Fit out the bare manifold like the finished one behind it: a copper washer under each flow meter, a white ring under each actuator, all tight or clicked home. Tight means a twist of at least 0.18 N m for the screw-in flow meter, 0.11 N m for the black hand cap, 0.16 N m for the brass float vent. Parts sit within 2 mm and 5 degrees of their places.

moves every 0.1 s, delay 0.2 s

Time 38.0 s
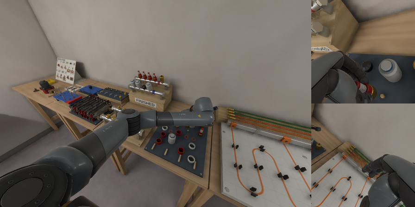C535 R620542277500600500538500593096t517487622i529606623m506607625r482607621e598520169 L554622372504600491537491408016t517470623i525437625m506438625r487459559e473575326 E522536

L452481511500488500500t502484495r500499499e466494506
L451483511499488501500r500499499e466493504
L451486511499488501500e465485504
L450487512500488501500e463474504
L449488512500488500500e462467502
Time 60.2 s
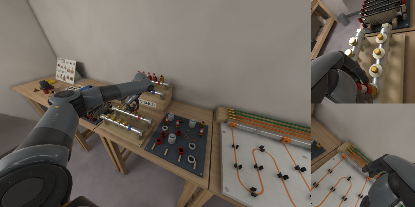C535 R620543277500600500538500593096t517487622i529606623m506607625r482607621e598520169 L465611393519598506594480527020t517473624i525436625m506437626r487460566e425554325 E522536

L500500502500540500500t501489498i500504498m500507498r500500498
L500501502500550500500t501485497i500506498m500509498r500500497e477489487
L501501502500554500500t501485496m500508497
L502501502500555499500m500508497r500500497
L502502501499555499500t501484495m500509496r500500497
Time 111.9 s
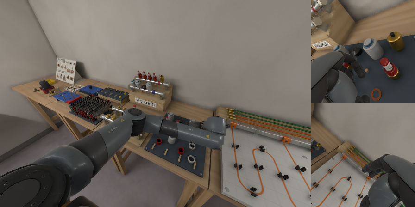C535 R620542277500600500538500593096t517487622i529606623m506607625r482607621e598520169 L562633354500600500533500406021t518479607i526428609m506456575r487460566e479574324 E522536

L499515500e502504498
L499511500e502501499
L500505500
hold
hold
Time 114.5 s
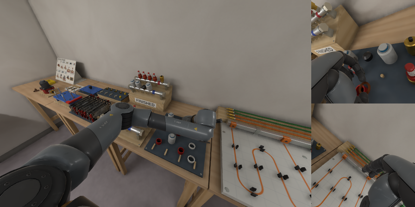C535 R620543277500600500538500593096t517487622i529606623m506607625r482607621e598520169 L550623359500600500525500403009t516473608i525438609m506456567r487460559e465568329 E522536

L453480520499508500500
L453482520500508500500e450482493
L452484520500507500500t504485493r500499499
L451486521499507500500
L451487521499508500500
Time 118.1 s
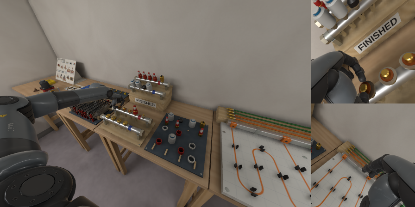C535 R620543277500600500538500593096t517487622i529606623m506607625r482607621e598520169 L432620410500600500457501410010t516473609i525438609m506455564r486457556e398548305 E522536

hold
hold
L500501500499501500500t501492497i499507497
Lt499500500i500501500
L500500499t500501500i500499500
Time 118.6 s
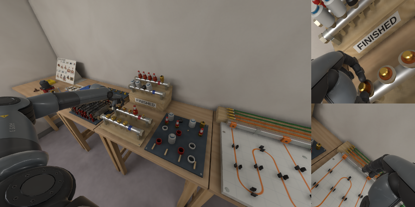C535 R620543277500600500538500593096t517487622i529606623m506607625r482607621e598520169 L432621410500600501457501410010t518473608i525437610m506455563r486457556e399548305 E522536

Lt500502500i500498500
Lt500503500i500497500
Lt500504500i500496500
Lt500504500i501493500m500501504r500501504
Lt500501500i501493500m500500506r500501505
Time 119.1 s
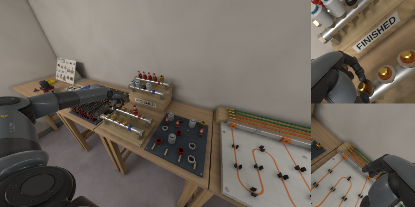C535 R620543277500600500538500593096t517487622i529606623m506607625r482607621e598520169 L432621410500600500456500410013t518475608i526436609m506455563r486457556e399548305 E522536

L500499501m500499507r500501505
L500494500i500499500m500500506r500501506
L500488500i500502500m500500505r500501505
L500481500m500501504r500501504
L501474500
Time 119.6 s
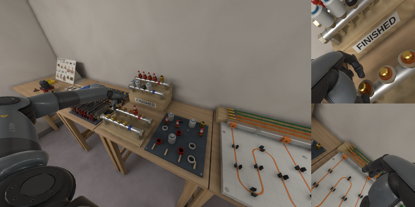C535 R620543277500600500538500593096t517487622i529606623m506607625r482607621e598520169 L432620410500600500456500410019t517477608i526428609m506455571r487459562e399548305 E522536

L501468500r500500501
L500466500
L500468500
L500472500
L500479500
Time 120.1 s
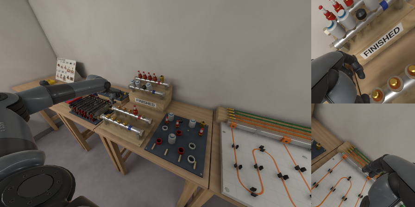C535 R620543277500600500538500593096t517487622i529606623m506607625r482607621e598520169 L432606410500600500456500410017t518477608i526430609m506456575r487460566e398544303 E522536

L500485500
L500493500
hold
hold
L500500500
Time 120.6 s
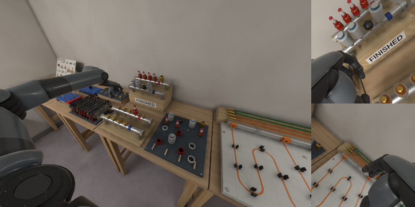C535 R620543277500600500538500593096t517487622i529606623m506607625r482607621e598520169 L432595410500600500456500410017t518477608i526430609m506456575r487460566e397541302 E522536

Lt500502503i500496505m500500504
Lt499511511i501485513m500495522
Lt499525515i502472515m500472543
Lt500531510i503470507m500448543
Lt500525503m500444526
Li501492498m500465506
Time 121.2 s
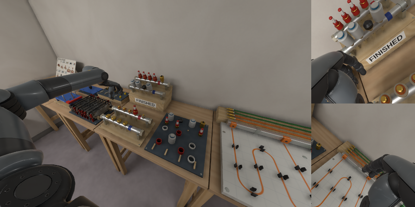C535 R620543277500600500538500593096t517487622i529606623m506607625r482607621e598520169 L432595410500600500456500410053t516494622i528406626m506443610r487460566e397541302 E522536

Lm500483500
hold
hold
hold
hold
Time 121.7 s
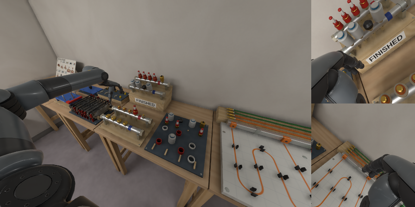C535 R620543277500600500538500593096t517487622i529606623m506607625r482607621e598520169 L432595410500600500456500410096t516513622i529394623m506393625r487460566e397541302 E522536

hold
L504496499500499500500t500490502i500504502m500503500
L510493498500498500500t500484502i499509502m500509500
L519493496500496501500t500483501i499512501m500511500
L527496494499493501500t500488500i499510500m500511500
L536500492499490501500t500490500m500511500
L544504490499488500500t500487500i499507499m500511500
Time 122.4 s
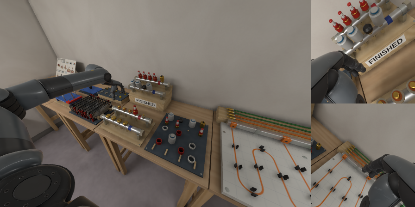C535 R620542277500600500538500593096t517487622i529606623m506607625r482607621e598520169 L438593408500600499460499408075t517496624i528406626m506403625r487460566e398541302 E522536

L549507489499487500500i499509500m500512500e509504512
L550508489499486501500t500494500i499510500m500512500e513505516
L551509488499487500500t500497500i499510500m500512500
L551511488498487500500i499511500m500506500
L549512489498487500500t500498500i500505500m500505500
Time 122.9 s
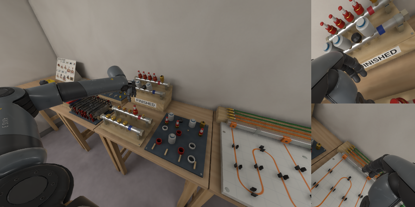C535 R620542277500600500538500593096t517487622i529606623m506607625r482607621e598520169 L463596403499600497483497401046t517483624i527419625m506421625r487460566e401542307 E522536

L550513489499487500500t500497500i500505500
L549514488499487500500t500501500m500501500
L549515488498487500500t501494499i500506499m500504499e534513523
L549516489498487500500t500498500i500501500m500501500e539511521
L548516489499487500500e542512520
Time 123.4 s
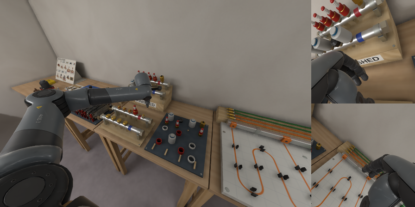C535 R620542277500600500538500593096t517487622i529606623m506607625r482607621e598521169 L490603396500600494508494401036t517481624i526428625m506427625r487460566e415551320 E522536

Re501502501 L546518489499487500500i500498500m500499500e542514515
L542518491499487499500e540513511
L534518492499488499500
L525518493499489500500
L516515495499492500500
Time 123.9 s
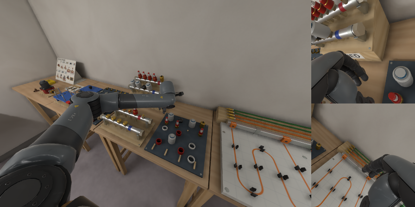C535 R620543277500600500538500593096t517487622i529606623m506607625r482607621e598521169 L515613390503600492533491406033t517478624i526429625m506429625r487460566e437558329 E522536

L509512497500495500500
L503507499
hold
hold
hold
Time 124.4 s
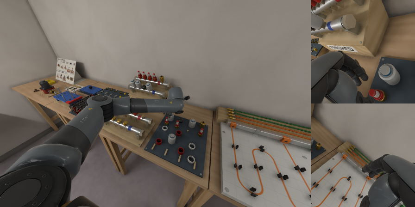C535 R620543277500600500538500593096t517487622i529606623m506607625r482607621e598520169 L522619389503600491543491410034t517478624i526428625m506428625r487460566e448562331 E522536

L500504500
L500510501
L500517501499500499500
L500521500
L500523500
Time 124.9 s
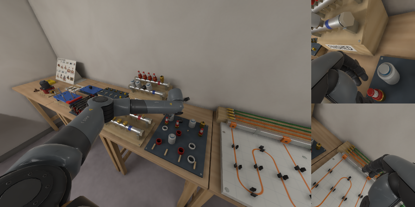C535 R620543277500600500538500593096t517487622i529606623m506607625r482607621e598520169 L522622389504600491543490410034t517478624i526428625m506428625r487460566e448563331 E522536

L500522500
L500517500
L500512499e501502500
L500506500
L500501500
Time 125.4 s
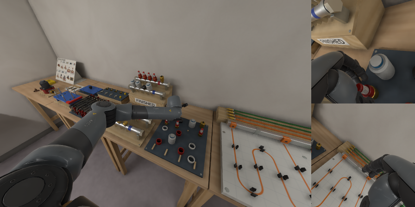C535 R620543277500600500538500593096t517487622i529606623m506607625r482607621e598520169 L522633389504599490543489410034t517478624i526428625m506428625r487460566e449569330 E522536

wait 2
Lt500496500i500503500m500503500
Lt500494500i500505500m500505500
Lt500494500i500505500m500505500
Lt500495500i500505500m500505500
Lt500496500i500505500m500505500
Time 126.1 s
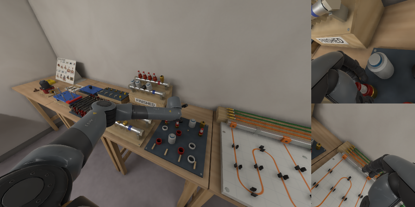C535 R620542277500600500538500593096t517487622i529606623m506607625r482607621e598520169 L522634389505599490543489410028t517475624i526431625m506431625r487460566e449568330 E522536

Lt500495500i500505500m500505500
Lt500500499i500501500m500505500
Lt500496499i500502499m500501499
Lt501488497i500505498m500503498r500500498
Lt502482495i499508498m500506497r500500497
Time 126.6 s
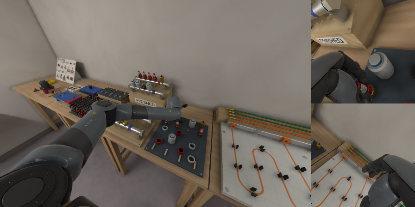C535 R620542277500600500538500593096t517487622i529606623m506607625r482607621e598521169 L522634389505599490543489410018t517472624i525436625m506437625r487460566e449568330 E522536

L500499500t502486496i499506498m500505498
L500493500i499507498m500506497r500500497
L499486500i499508498r500500497
L496477501
L490470502501499500500t501487496m500507498r500500497
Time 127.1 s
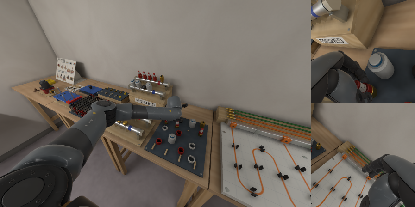C535 R620542277500600500538500593096t517487622i529606623m506607625r482607621e598520169 L522633389504599490543489410016t517469623i525436625m506437624r487460563e449568330 E522536

L480465503500498500500t501486496
L471463504500497500500t501484495i499510497m500508497r500499497
L464463506500497500500t502483495e470478496
L460466506499497500500r500499498
L457466506500496500500r500499499
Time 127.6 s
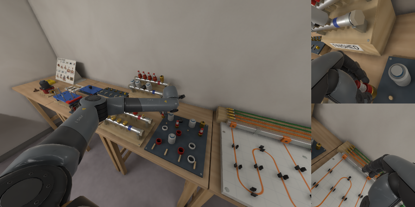C535 R620543277500600500538500593096t517487622i529606623m506607625r482607621e598520169 L514616390505600491545490411016t517469623i525437625m506437625r487459559e441561330 E522536

L456470506500496501500r500499499
L454473507499496501500
L452474507499496500500
L450477507500496500500e470484483
L450483507500497500500e475485484
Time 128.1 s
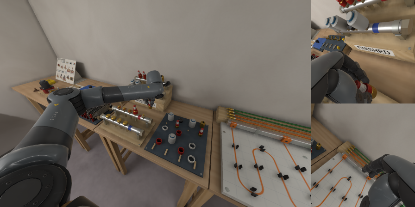C535 R620542277500600500538500593096t517487622i529606623m506607625r482607621e598521169 L490599394505599491551490415015t516469623i525437625m506437624r486458557e424551325 E522536

L450490508500497501500
L452498507500496501500
L462509505500496500500
L473519504500497500500
L484526503500498501500
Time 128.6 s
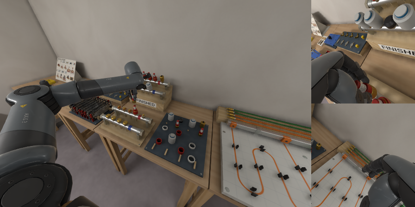C535 R620542277500600500538500593096t517487622i529606623m506607625r482607621e598521169 L463591398505600492557490418015t516469623i525437625m506437624r486458557e409545315 E522536

L492528501
L497525500
L500518500
L500509500
hold
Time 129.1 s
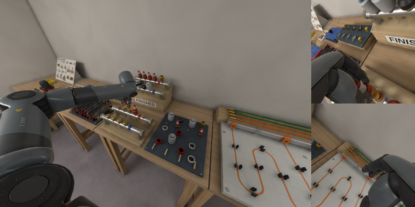C535 R620542277500600500538500593096t517487622i529606623m506607625r482607621e598520169 L454604399505600492560490420015t516469623i525437625m506437624r486458557e406548313 E522536

hold
hold
L501500498503499500500
L502501496504499500500
L501503496503500500500
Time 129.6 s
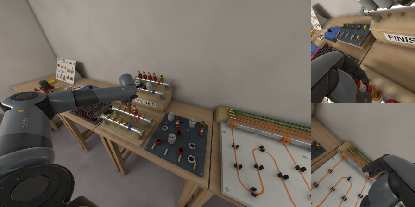C535 R620542277500600500538500593096t517487622i529606623m506607625r482607621e598520169 L454607399505600493560491420015t516469623i525437625m506437624r486458557e406549313 E522536

L500503498
L501504499
L501505500
L500505500
L500505500
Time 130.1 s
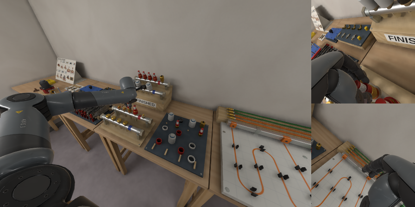C535 R620542277500600500538500593096t517487622i529606623m506607625r482607621e598520169 L455609398505600496560494420015t516469623i525437625m506437624r486458557e405549312 E522536

hold
hold
hold
L499502499500513500500e493493493
L499502499500526500500
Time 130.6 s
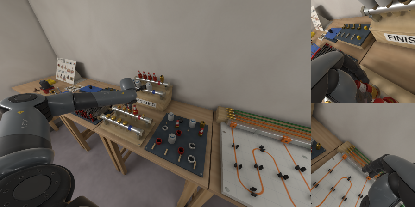C535 R620542277500600500538500593096t517487622i529606623m506607625r482607621e598521169 L455610398505600497560494420015t517469623i525437625m506438624r486458557e405550312 E522536

L499502499499537500500
L499502499499546500500
L500502499500549500500
L500502498500547500500
L500502498500545499500
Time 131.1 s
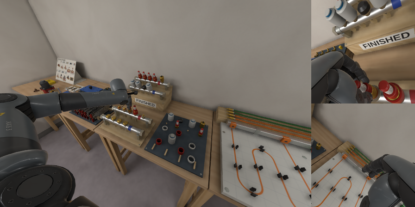C535 R620543277500600500538500593096t517487622i529606623m506607625r482607621e598520169 L455610398502600494502494400015t517469623i525437625m506437624r486458557e399546306 E522536

L500502499500543499500
L500501499500542500500
L500502499499542500500
L500502499499540499500e514510517
L500501499500532499500
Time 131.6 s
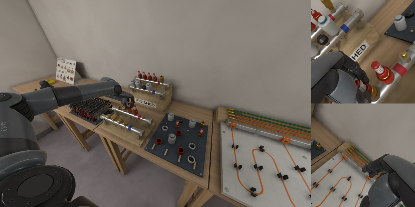C535 R620543277500600500538500593096t517487622i529606623m506607625r482607621e598520169 L454610398496600495428494431015t517468623i525436625m506437624r486458557e399545305 E522536

L500501499500524500500
L500501499499513500500
hold
hold
L502501501498498508500t501489497i499508498m500506498
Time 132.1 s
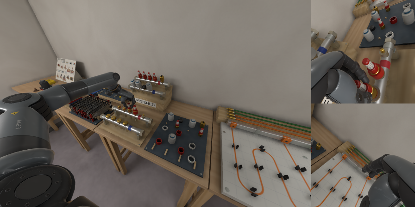C535 R620542277500600500538500593096t517487622i529606623m506607625r482607621e598520169 L454610398496600497405495469015t517468623i525437625m506437624r486458557e404549311 E522536

L504500503497495515500t500497499i500502499m500502499
L503500502497485511500t500501500i500499500m500499500
L501500502499472504500i500498500m500498500
L499499501500461501500t501499499i500497500m500497500
L499499500500453500500t501500499i500497500m500497500
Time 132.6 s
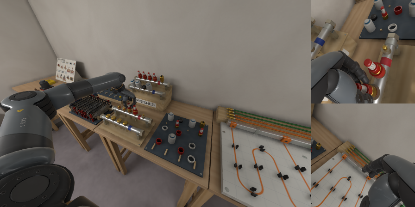C535 R620543277500600500538500593096t517487622i529606623m506607625r482607621e598520169 L455610398483598490413480454019t516472624i525436625m506437624r486458557e406549313 E522536

L500499500500449500500t501502499i500495500m500496500
L500500501500448500500t500503500
L499500501501448500500i500498500r500501502e501497501
L497501501500447501500r500501505
L497500501500446500500i500501500r500502507
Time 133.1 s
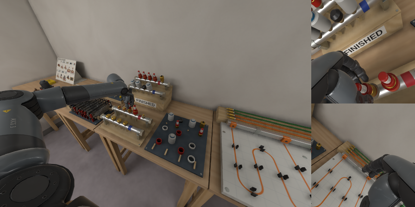C535 R620542277500600500538500593096t517487622i529606623m506607625r482607621e598521169 L455610398497598480483480404026t517474623i526430625m506432624r486458557e402545309 E522536

L498500500500446500500r500501506
L499499499500446501500r500501505e518504516
L499500499500446501500r500500503
L499500499500446501500
L500500498500446500500
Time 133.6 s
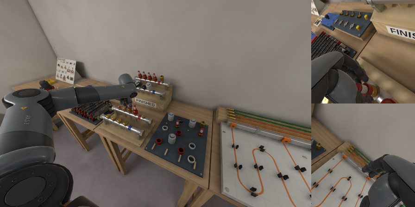C535 R620543277500600500538500593096t517487622i529606623m506607625r482607621e598520169 L454610398515598487573480435027t517475623i526431625m506432624r487460565e408547314 E522536

L500500497499447500500
L500501497499447500500e527507515
L501500498499457500500
L501499498499469501500
L500500498500482501500
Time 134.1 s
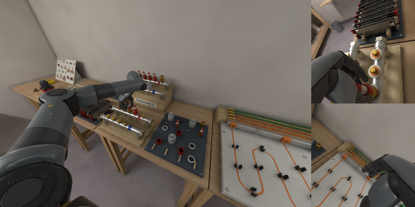C535 R620542277500600500538500593096t517487622i529606623m506607625r482607621e598520169 L454610398519598506594480526027t517475623i526431625m506432624r487460566e421552323 E522536

L500500499500494500500
hold
hold
L501501501t500499500i500502500m500501500
Lt500496500i500505500m500504500
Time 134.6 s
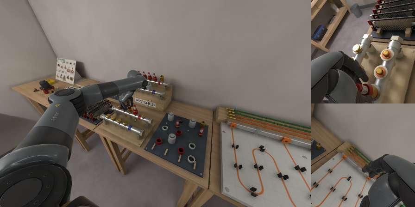C535 R620542277500600500538500593096t517487622i529606623m506607625r482607621e598521169 L454610398517598510586480546027t517475623i526431625m506432624r487460566e426553326 E522536

hold
Lt500496500i499505500m500504500
L500500500t500501500i499505500m500504500
L500500500500503500500i500501500m500504501
L500500500500514500500m500504500
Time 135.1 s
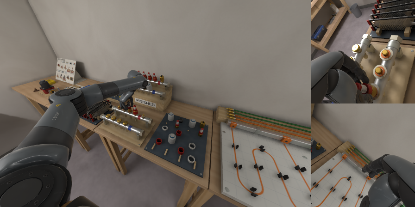C535 R620543277500600500538500593096t517487622i529606623m506607625r482607621e598520169 L454610398517598509587480546020t517472624i525436625m506436624r487460566e426553326 E522536

L500500501500527499500t501493499i500505499m500501499
L500501502500540499500t501492499m500501499r500500498
L500501503500549500500t500491498i499507498m500502498r500500497e477490487
L500501502500553500500t500491498m500503499
L500501502500554499500t500490498i499507498m500504499r500500497
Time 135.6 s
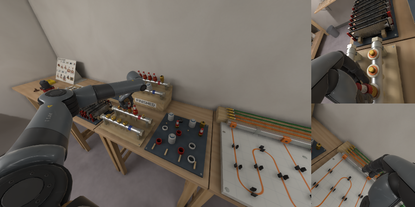C535 R620542277500600500538500593096t517487622i529606623m506607625r482607621e598520169 L454610398520598500598480500018t517472624i525437625m506438624r487460565e420552323 E522536

L501501502500553499500t501489498r500500497
L501501502500553499500t501488497i499508498m500504498
L502501501500553499500t501487496m500505498r500499498e481491483
L502501501500553500500t501486496i499509497r500499498
L502501500500554500500t501485496m500506498
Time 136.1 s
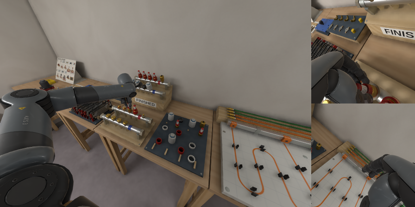C535 R620542277500600500538500593096t517487622i529606623m506607625r482607621e598521169 L454609399511598483551480416017t517472624i525438625m506439624r487460561e407547314 E522536

L503501499500554499500
L503501499500553499500t502483495i499510497m500507497r500499498
L502500499499552500500
L502500499499552500500t502482494r500499498
L502501499500550500500e512505512
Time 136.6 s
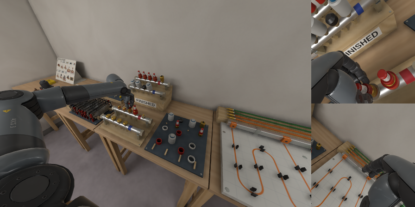C535 R620542277500600500538500593096t517487622i529606623m506607625r482607621e598521169 L455610398491598482455480413017t517471623i525438625m506439624r487458558e402545309 E522536

L501500499500542499500
L500500500500532500500
L500500500500518500500
hold
L500500501
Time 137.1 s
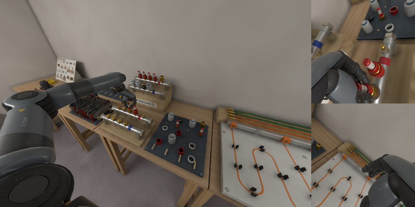C535 R620542277500600500538500593096t517487622i529606623m506607625r482607621e598520169 L455610398482598494407481467016t517472623i525438625m506439624r486457557e408549314 E522536

hold
Lt501484496i499509497m500505498
Lt500493499i500504499m500502499
L500500501500497501500t500501500i500499500m500499500
L500500501500487501500
L500500501500475501500t500501500i500498500m500498500
L499500501500463500500t500501500i500498500m500497500
